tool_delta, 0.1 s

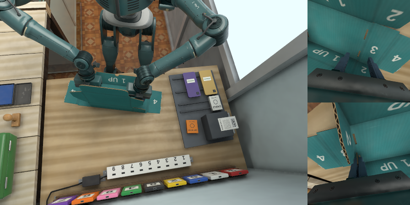R -237 806 292, -3 92 -39, 100 0 -8, 2. L -24 793 266, -20 96 -20, 98 20 -4, 54. Base. Camera 836, 8 95 31, 100 -9 0

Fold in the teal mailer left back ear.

R505498515500502500498 L494524492516497491465 B500500500
